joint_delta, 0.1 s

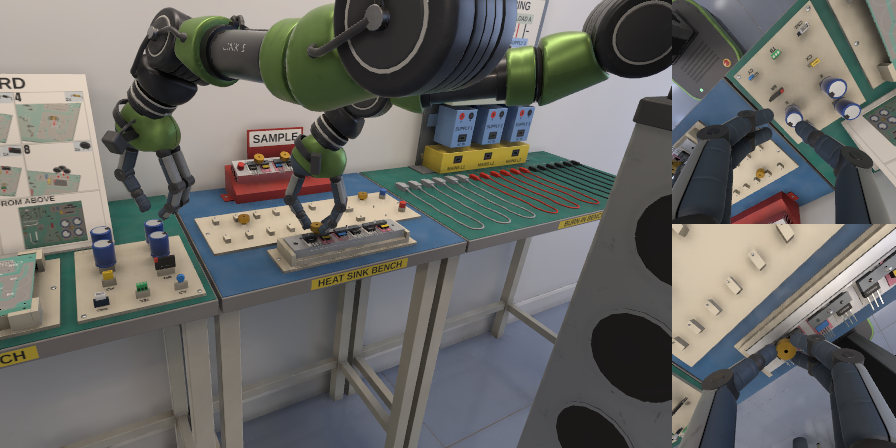R joints -46 4 74 10 -39 164, 394 115 59, -1 0 -100, -57 -82 1, 14, tips 0 -16 146, 12 15 147, -12 15 147. L joints 17 -10 97 -22 -53 -144, 432 365 113, 0 0 -100, 70 71 0, 24, tips 0 21 146, 12 -20 147, -12 -20 146. Torso joints 829. Base. Camera -219 439 392, 77 -46 -43, -48 -87 7

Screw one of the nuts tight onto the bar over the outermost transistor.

R499500501498499496486t500502500i500499500m500498500 L500500500500500500499t500500500i500500500m500500500 B500500500
